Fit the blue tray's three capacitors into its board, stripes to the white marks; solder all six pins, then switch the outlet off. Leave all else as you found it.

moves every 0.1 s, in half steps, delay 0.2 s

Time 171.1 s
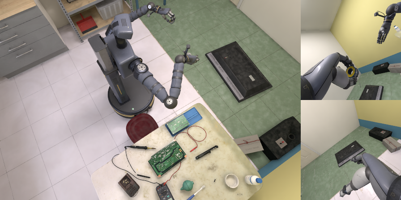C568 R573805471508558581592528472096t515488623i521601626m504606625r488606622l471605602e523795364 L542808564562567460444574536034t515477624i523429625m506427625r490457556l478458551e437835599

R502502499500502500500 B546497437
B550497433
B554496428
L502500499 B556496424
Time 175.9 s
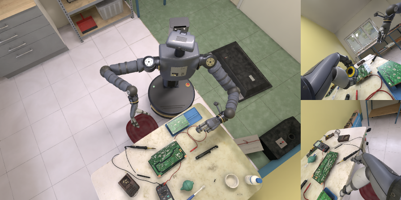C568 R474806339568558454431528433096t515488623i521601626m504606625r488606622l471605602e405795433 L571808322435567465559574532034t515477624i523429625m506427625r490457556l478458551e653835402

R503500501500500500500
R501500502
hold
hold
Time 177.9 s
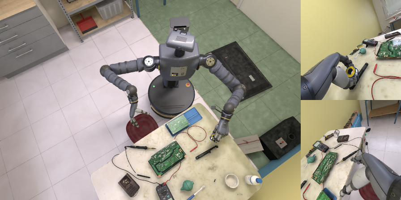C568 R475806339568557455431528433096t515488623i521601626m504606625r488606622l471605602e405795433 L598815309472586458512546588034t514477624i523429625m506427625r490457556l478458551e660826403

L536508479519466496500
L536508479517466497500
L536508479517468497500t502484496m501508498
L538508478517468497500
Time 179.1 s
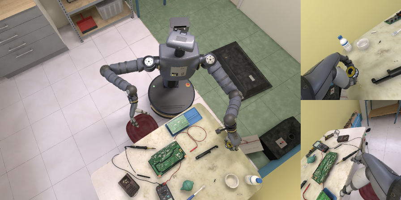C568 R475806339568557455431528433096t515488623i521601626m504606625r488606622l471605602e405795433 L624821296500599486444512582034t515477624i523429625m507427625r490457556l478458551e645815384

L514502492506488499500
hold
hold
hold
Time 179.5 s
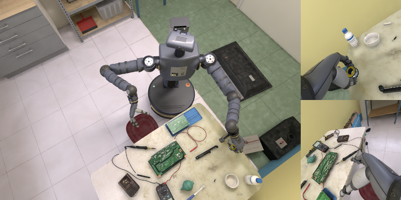C568 R475806339568557455431528433096t515488623i521601626m504606625r488606622l471605602e405795433 L628822293502600493434507575034t515477624i523429625m507427625r490457556l478458551e641812381

L500530500
L500560500
L500572500e512530516
L500564500t502488498i499506499m499506499e509528516
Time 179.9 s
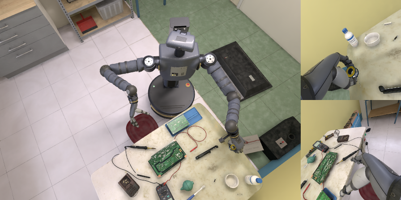C568 R475806339568557455431528433096t515488623i521601626m504606625r488606622l471605602e405795433 L628826293502600493434507575034t515477624i523429625m507427625r490457556l478458551e642816382

L499546503t501496500i500502500m500502500e504524511
L498530501t500501500i500499500m500499500
L502514499t499502500i500498500m501498500
Lt500503500i500497500m500496500
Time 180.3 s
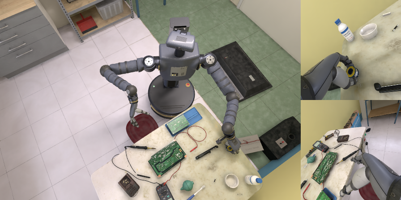C568 R475806339568558455431528433096t515488623i521601626m504606625r488606622l471605602e405795433 L628839293502600493434507575036t515479625i523428625m507427626r490457556l478458551e643821385

Lt500504500i500496500m500496500
L500500500t500508500i500494500m500495500r500500503l501501504
L500494500t500509500m500496500r500501504l500501503
L498482501t500508500m499498500r500502507l501502505
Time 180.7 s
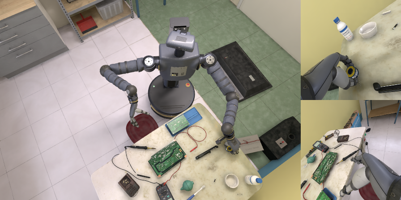C568 R475806339568557455431528433096t515488623i521601626m504606625r488606622l471605602e405795433 L628840293502600493434507575043t515481624i523424625m507423626r490457556l478458551e643821385

L499458503t500502500r500501504l500501503
L498438508497500499500t500502500i500496500m499497500r500499503
L494432526492500498500t500510500i500488500m500488500r500500502l500500502
L493434548485500497500t500513500i500485500m500485500r500500502
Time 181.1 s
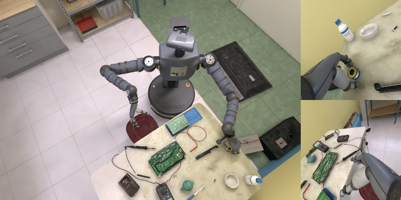C568 R475806339568558455431528433096t515488623i521601626m504606625r488606622l471605602e405795433 L628833294502600492434507575054t515489624i523420625m506420626r490459563l478460556e643818384

L489438569476500495500t500511500
L486440584472500495500r500501501l501500502e550506543
L483440591471500494500r500501501e547502542
L482440593471500494500i500499500r500501501e541500539
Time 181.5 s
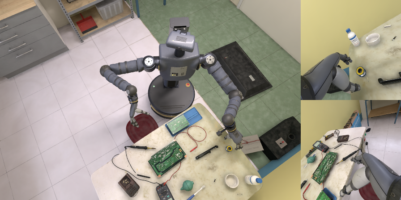C568 R475806339568557455432528433096t515488623i521601626m504606625r488606622l471605602e405795433 L626819305505597478434520573081t515501625i523405625m506405626r490459564l478460558e651818390

L482442593469500495500e534500536
L484448585472500495500e529494530
L490468552485500497500
L497490518496500500500
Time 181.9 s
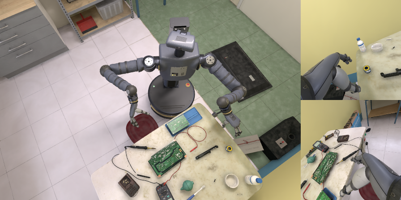C568 R475806339568557455432528433096t515488623i521601626m504606625r488606622l471605602e405795433 L622806324510589456436539566083t515503625i524404625m506404626r490460566l479461559e659818398

hold
hold
hold
hold
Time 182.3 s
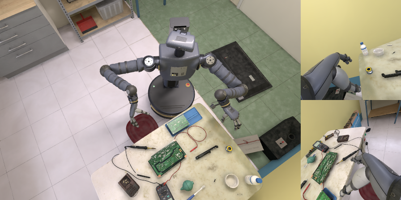C568 R475806339568558455431528433096t515488623i521601626m504606625r488606622l471605602e405795433 L622803328510587452436543564083t515502625i524404625m506404626r490460566l479461559e660817399

hold
hold
hold
hold
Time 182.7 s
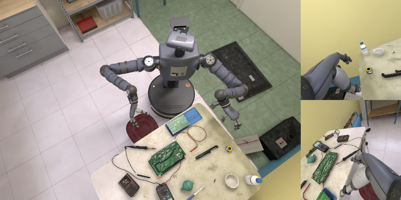C568 R475806339568557455431528433096t515488623i521601626m504606625r488606622l471605602e405795433 L622803328510587452436543564083t515502625i524404625m506404626r490460566l479461559e660817399

hold
hold
hold
hold
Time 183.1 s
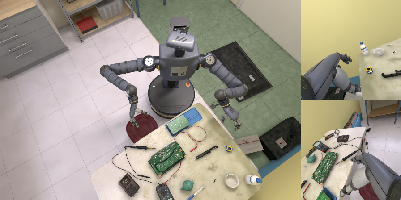C568 R475806339568557455431528433096t515488623i521601626m504606625r488606622l471605602e405795433 L622803328510587452436543564083t515502625i524404625m506404626r490460566l479461559e660817399

hold
hold
hold
hold
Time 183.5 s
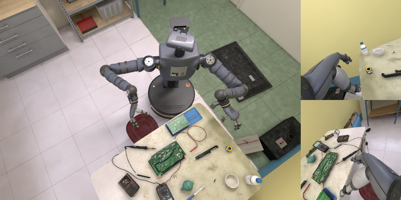C568 R475806339568557455431528433096t515488623i521601626m504606625r488606622l471605602e405795433 L622803328510587452436543564083t515502625i524404625m506404626r490460566l479461559e660817399

done
